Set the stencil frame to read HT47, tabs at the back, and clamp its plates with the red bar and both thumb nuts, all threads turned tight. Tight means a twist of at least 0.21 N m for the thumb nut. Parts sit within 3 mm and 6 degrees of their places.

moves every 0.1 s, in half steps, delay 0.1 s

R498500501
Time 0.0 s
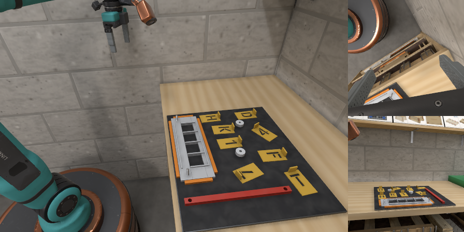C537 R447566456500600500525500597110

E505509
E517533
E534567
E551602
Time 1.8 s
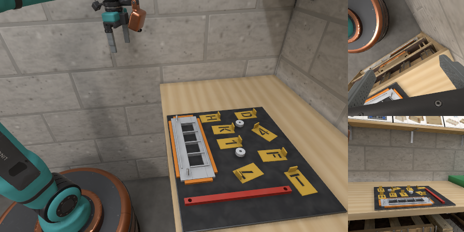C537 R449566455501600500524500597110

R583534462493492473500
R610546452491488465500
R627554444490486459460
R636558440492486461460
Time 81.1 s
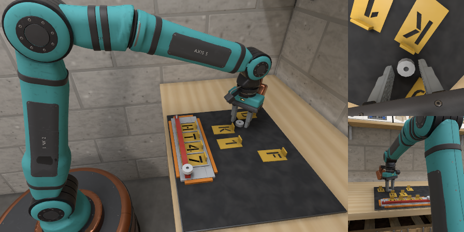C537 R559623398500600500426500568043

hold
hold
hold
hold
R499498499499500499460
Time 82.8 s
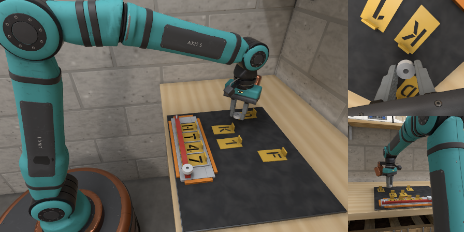C537 R553613399500600500412500547029

R403486514498392501500
R400494514500388500500
R399496513500386500500
R399498512500384502500
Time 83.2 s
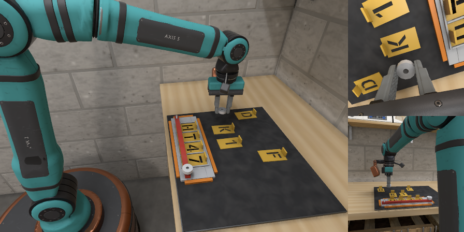C537 R538610402501600500401501488029

R400498512500384502500
R400498515499386502500
R399498514499386502500
R399498514499388502500
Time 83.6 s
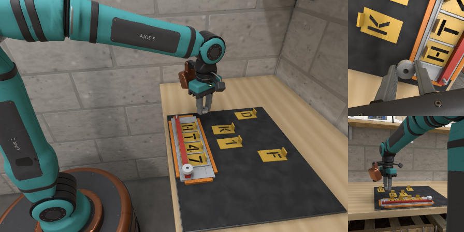C537 R522610404501600500429500430029

R401500514500388500500
R412502513500398500500
R425510511500414500500
R447516509499438502500
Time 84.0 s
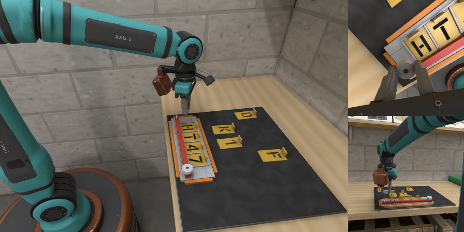C537 R506611406501600500483500401029

R464522506500462502500
R482516504500480502500
R492510502500492500500
hold
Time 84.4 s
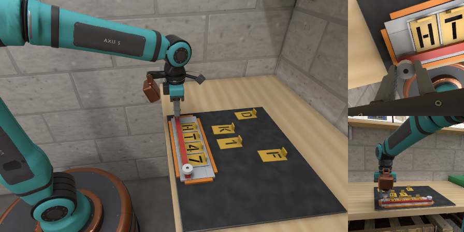C537 R500614407500600500506500400029

hold
hold
R498502502
R500508502
R500510504
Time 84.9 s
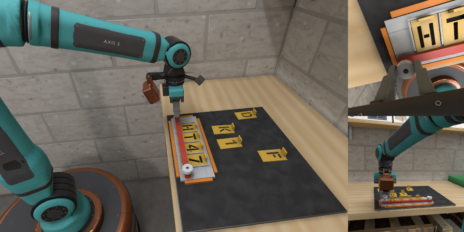C537 R500615407500600500507500400029

R500512502
R498512502
R498512500
R498510500
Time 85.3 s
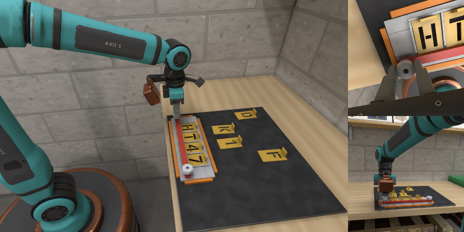C537 R501617407501600500507500400029

R498508500
hold
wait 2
R498502500500516500500
R498502502500538500500
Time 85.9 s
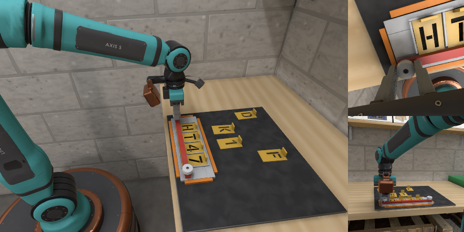C537 R501618407500600500505500400029

R498502502500576500500
R498502502500608500500
R500502502500632500500
R501502502502640499500
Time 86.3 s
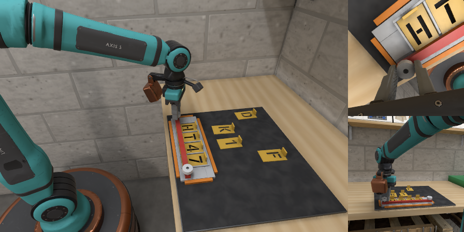C537 R501618407500600500455500411029

R501502502502644499500
R500502500502644499500
R500502500501644498500
R500502500501644498500
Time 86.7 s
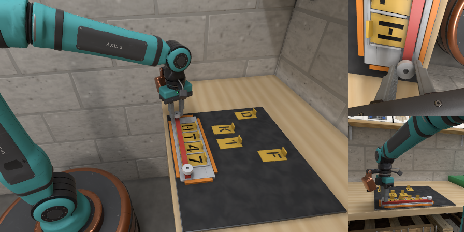C537 R501618407500600500404500471029

R500502500501644498500
R500502500500644498500
R500502500500644498500
R500502500499644498500
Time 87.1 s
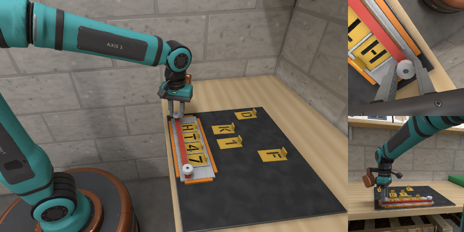C537 R501618407500600500413500550029

R500502500502644499500
R500502500501644499500
R500502500501644498500
R498502499500644500500
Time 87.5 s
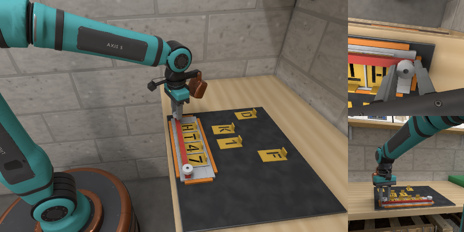C537 R501618407500600500476500597029

R498502500500644500500
R498502500500646500500
R498502500500646500500
R497502499500644500500
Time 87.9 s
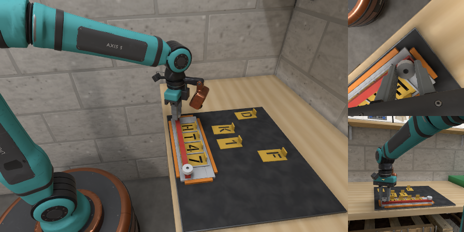C537 R501618407500600500555500583029

R497502499500644500500
R497502500500644500500
R497502501500644500500
R497502501500644500500
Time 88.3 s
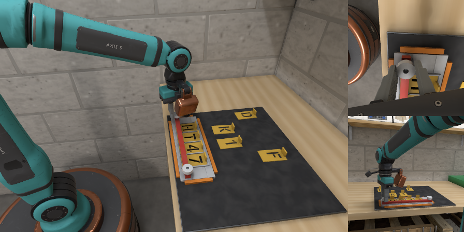C537 R501618407500600500598500517029

R498502502500644500500
R498502500500644500500
R498502500500626500500
R498502501500598500500
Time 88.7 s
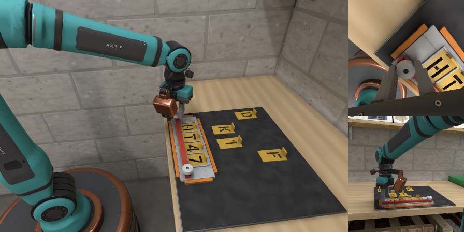C537 R501618407500600500581500442029

R498502501500564500500
hold
hold
hold
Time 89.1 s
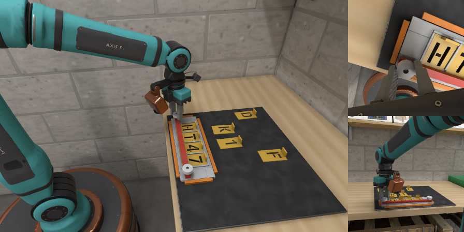C537 R501618407500600500562500422029

hold
R499502502500500500510
R499502502500500500507
hold
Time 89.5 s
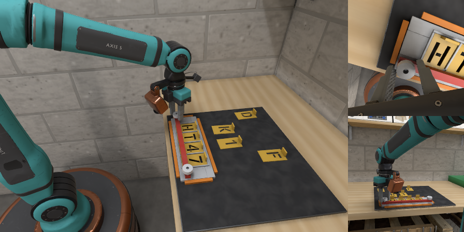C537 R501618407500600500562500422036

hold
R497498500500498500500
R499496502500490500500
R499494502500474500500
R500494503500436500500
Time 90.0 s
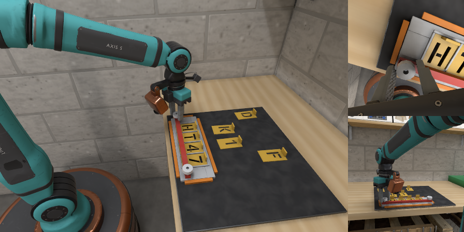C537 R501618407500600500564500423036

R499496502500398500500
R499498501499370499500
R498500501499360498500
R498500501499358498500
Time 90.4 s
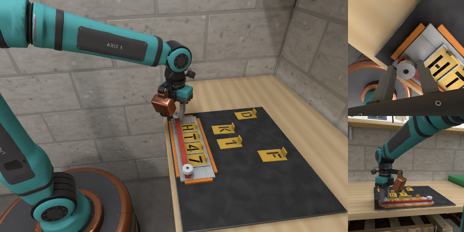C537 R501618407500600500595500469036

R498498500500358500500
R498498500500356500500
R498498500500356500500
R499500502500356500500
